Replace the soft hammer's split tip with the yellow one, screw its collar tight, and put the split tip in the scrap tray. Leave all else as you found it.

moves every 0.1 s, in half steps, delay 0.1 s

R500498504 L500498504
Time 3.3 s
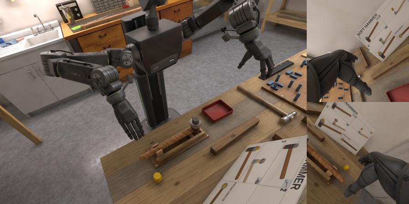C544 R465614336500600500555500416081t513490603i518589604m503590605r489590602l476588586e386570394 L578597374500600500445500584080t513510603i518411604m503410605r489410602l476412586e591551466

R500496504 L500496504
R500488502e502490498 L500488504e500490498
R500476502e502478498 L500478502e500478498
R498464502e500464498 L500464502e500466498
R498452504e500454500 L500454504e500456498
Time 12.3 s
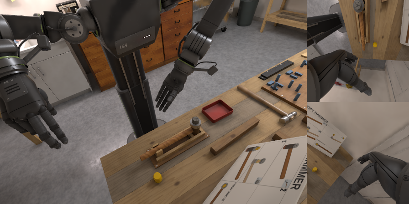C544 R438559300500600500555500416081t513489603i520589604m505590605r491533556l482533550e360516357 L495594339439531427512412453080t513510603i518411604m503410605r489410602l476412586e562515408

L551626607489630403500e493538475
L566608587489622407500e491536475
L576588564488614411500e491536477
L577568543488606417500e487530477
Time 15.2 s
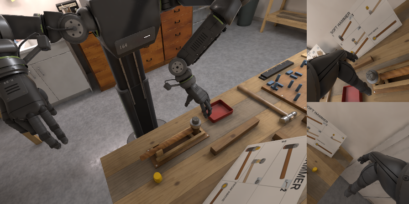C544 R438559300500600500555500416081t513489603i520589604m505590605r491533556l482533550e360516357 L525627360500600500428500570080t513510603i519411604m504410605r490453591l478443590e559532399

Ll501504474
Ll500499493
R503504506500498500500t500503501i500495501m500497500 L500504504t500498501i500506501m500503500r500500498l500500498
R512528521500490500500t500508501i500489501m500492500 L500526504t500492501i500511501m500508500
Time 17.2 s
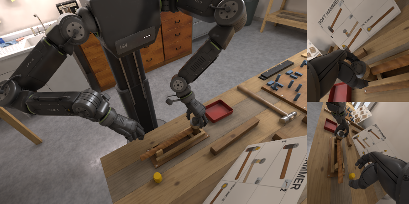C544 R462622331500600500598500480043t513511604i520567605m505567605r492534556l482533550e367575352 L525648360500600500428500570055t513494605i520427606m505427605r491466556l482467550e559553399

hold
hold
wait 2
R498498504 L500498502
R499498506 L500498500
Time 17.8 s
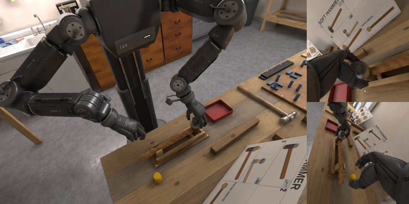C544 R463622332501600500598500480043t513511604i520567605m505567605r492534555l482533550e367575352 L525648360500600500428500570055t513495605i520427606m505427605r491466556l482467550e559553399

hold
R500498504
hold
hold
Lt500496500i500505500m500506500
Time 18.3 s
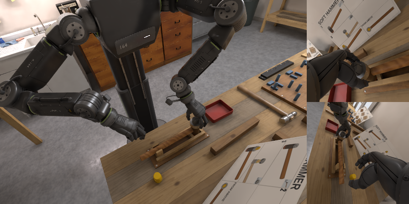C544 R462622332501600500598500480043t513511604i520567605m505567605r492534555l482533550e367575352 L525648360500600500428500570055t513495605i520427606m505427605r491466556l482467550e559553399

L502498504500498500500t500490500i500510500m500511500
L502498504500496500500t500489500i500511500m500512500
L500498504500490500500t500490500i500504500m500499500
L498500504500480500500t500494499m500503499r500500499l500500499
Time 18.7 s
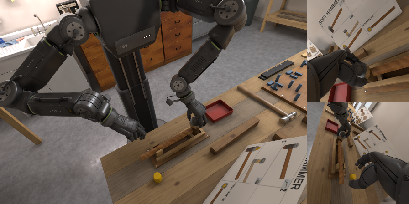C544 R462622332501600500598500480043t513511604i520567605m505567605r492534555l482533550e367575352 L525648360500600500427500569043t513489605i520433606m505434606r491466556l482467550e559553399

L498500504500466500500t501480496i499509498m500510497r500500498l500500498
L500500502500450500500t503469490i498518496m499519494
L500498502500438500500t505466489i498520496m499520494r500500497l501500498e465506472
L500498504500424498500t508464487i497522495m499522493l501499498e444486454
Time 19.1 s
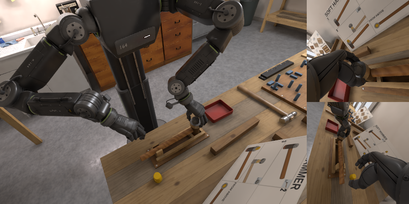C544 R462622332501600500598500480043t513511604i520567605m505567605r492534555l482533550e367575352 L525648360499600500414499551040t508486604i521434605m506433605r492466554l482467549e557555398

L500498504500410498500t512464487r500500498e434474447
L500498504500394500500t514464487r500500498l500500498e432476451
L500496504500380500500t515463487r500500498l500500498e435484459
L500496504500372500500e442494466
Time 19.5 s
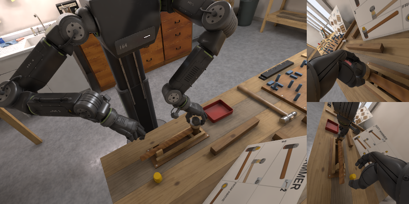C544 R462622332501600500598500480044t513511604i520567605m505567605r492534555l482533550e367575352 L525648360500600500400500497039t510487604i522435605m505435605r492466551l482466546e547552390

L500498500500370500500t508463487i496520495m499518494r500500498l500500498e457502479
L502498498500370500500e470512485
L502498500500370500500t503464488i497519496m500515495r500499498l500499498e485516494
L502498502500370500500e498518500
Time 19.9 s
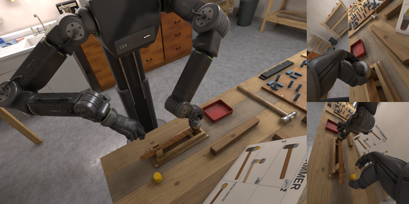C544 R462622332501600500598500480044t513511604i520567605m505567605r492534555l482533550e367575352 L525648360500600500432500426039t516488605i519435605m504437605r492466549l482466544e539552386

L502498502500370500500t502465489
L504498502500370500500
L504498504500370502500t502465489r500499499
L504498504500370502500t502465489
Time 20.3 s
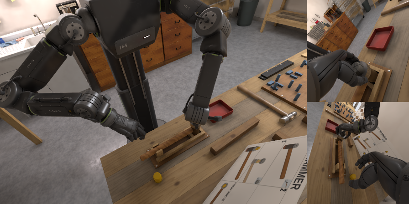C544 R462622332501600500598500480044t513511604i520567605m505567605r492534555l482533550e367575352 L524648360501600500505500400039t515488605i519434605m504437605r492465548l482465543e541555387

L504500504500370500500t502466489i499519496
L505500506500368500500i499518496m501515495r500499499e584510567
L505498506500368500500
L505498506498370502500
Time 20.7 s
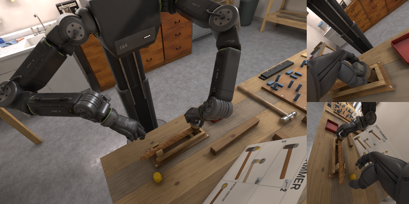C544 R462622332501600500598499480044t513511604i520567605m505567605r492534555l482533550e367575352 L525648360501600500576499434040t513488605i521435605m505437605r492464547l482465543e553557395

L505498506498370502500
L503498506498370502500
L503498506498368500500t505467490i497517496m500515495
L501498506498368500500
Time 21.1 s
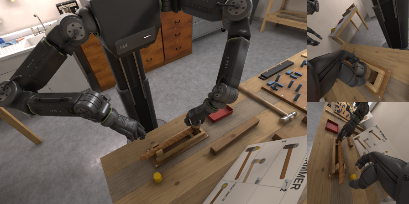C544 R462622332501600500598500480044t513511604i520567605m505567605r492534555l482533550e367575352 L525648359501600501600499508040t511488604i521435605m505436605r492464547l482465543e567555408

L499498506498372502500
L499498506496386502500e494444485
L501498506496402502500t507466490e492470487
L503498506500412498500e498494496
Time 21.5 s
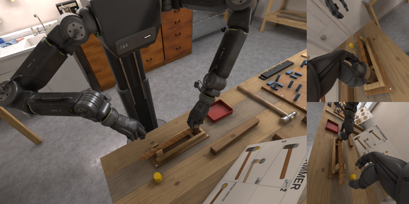C544 R463622332500600500598500480044t513511604i520567605m505567605r492534555l482533550e367575352 L525648360499600500567501574040t511488604i520435605m505436605r492464547l482465543e570545411

L500498504500406498500t507465489m500516495e510528517
L498498504500390498500e521572542
L499498506500378498500e519614558
L499500508502372498500e499628546
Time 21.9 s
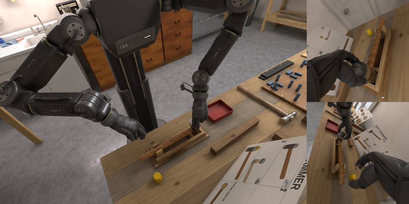C544 R463622332500600500598500480044t513511604i520567605m505567605r492534555l482533550e367575352 L525648359499600499511501599040t512489604i520436605m505437605r492464547l482465543e571548413

L499500508502370498500e475608511
L497500506502370500500e451562457
L493500505502372500500e420472382
L494498503500376498500t504464489i498519496e392418347
